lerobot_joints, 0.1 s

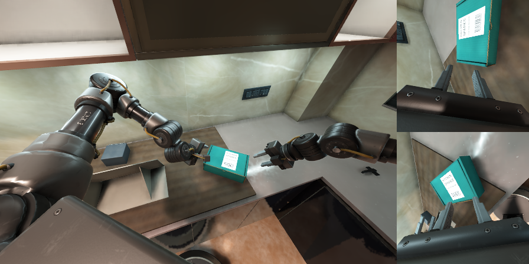R joints 96 31 -112 98 -37 6 -5, 579 -96 196, 15 54 -83, -23 -80 -56, 44. L joints 97 35 -125 129 -33 -58 -128, 534 167 189, 71 -24 -66, -63 21 -75, 44. Torso joints 861. Base. Head 22 42. Camera 128 31 704, 69 28 -67, 37 -93 0
{"right_j1.pos": 95.6, "right_j2.pos": 31.4, "right_j3.pos": -111.6, "right_j4.pos": 98.1, "right_j5.pos": -37.2, "right_j6.pos": 6.2, "right_j7.pos": -5.4, "right_grip.pos": 40, "left_j1.pos": 97.1, "left_j2.pos": 35.2, "left_j3.pos": -125.2, "left_j4.pos": 129.1, "left_j5.pos": -33.0, "left_j6.pos": -57.6, "left_j7.pos": -128.0, "left_grip.pos": 40, "t1.pos": 861.5, "forward.pos": 0.0, "left.pos": 0.0, "turn_left.pos": 0.0, "pan.pos": 22.0, "tilt.pos": 41.9}

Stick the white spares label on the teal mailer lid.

{"done": true}
